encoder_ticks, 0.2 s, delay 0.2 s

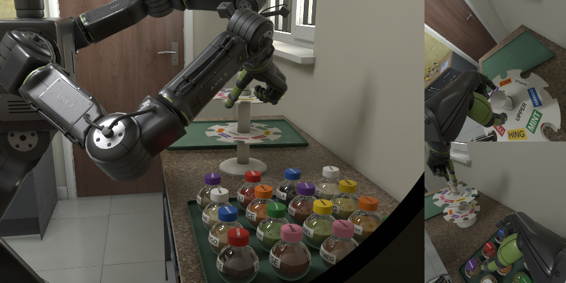R joints 55 48 -22 93 92 -88 19, 500 -223 295, -25 51 -82, 91 42 -1, 59, tips 15 -4 125, 15 97 125, 6 44 74, -10 40 66, -21 39 59. L joints 116 3 -120 52 100 -110 129, 577 138 308, 0 -1 -100, 3 -100 1, 39, tips 15 -9 124, 15 -84 126, 6 -43 74, -10 -40 66, -21 -39 59. Torso joints 448. Base. Camera 264 -1141 489, 16 94 -29, 99 -17 0
2672,2589,1799,3109,3096,1050,2263,59,15,-4,125,15,97,125,6,44,74,-10,40,66,-21,39,59,3364,2079,687,2642,3181,794,3518,39,15,-9,124,15,-84,126,6,-43,74,-10,-40,66,-21,-39,59,448,0,0,2048

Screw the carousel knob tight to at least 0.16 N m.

2672,2589,1799,3108,3096,1050,2263,59,15,-4,124,15,97,125,6,44,75,-10,40,66,-21,39,59,3364,2078,686,2641,3178,796,3512,10,15,-22,124,15,-69,126,6,-43,74,-10,-40,66,-21,-39,59,448,0,0,2048
